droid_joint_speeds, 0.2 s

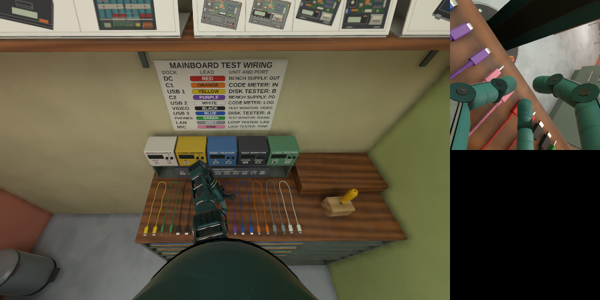R joints -14 28 54 -29 -112 -125, 366 47 79, -74 0 -67, -34 86 37, 22, tips 0 -20 152, 17 10 152, -17 10 152. Torso joints 830. Base. Head 0 50. Camera 107 0 871, 64 0 -77, 0 -100 0

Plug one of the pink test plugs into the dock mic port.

[0.00, 0.01, 0.01, 0.00, -0.02, -0.01, 0.85, 0.000, 0.000, 0.000, 0.000, 0.000, 0.000, 0.000, 0.000, 0.000, -0.066, 0.000, 0.000, 0.00, 0.00, 0.00]
